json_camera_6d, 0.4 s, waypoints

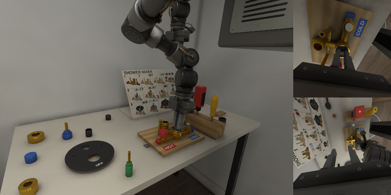R 137 -194 762, -4 96 29, 64 25 -73, 37. L 134 123 690, -12 96 23, 57 26 -78, 13. Base. Camera 386, 4 -96 -29
{"right": {"position": [0.137, -0.194, 0.762], "rotation": [0.765, -0.155, 0.625, 0.643, 0.246, -0.725], "gripper": 0.037}, "left": {"position": [0.134, 0.123, 0.690], "rotation": [0.814, -0.036, 0.580, 0.567, 0.263, -0.780], "gripper": 0.013}, "base": [0.000, 0.000, 0.000]}

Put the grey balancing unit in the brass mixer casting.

{"right": {"position": [0.137, -0.194, 0.762], "rotation": [0.765, -0.155, 0.625, 0.643, 0.247, -0.725], "gripper": 0.037}, "left": {"position": [0.135, 0.124, 0.690], "rotation": [0.814, -0.037, 0.580, 0.567, 0.264, -0.780], "gripper": 0.028}, "base": [0.000, 0.000, 0.000]}
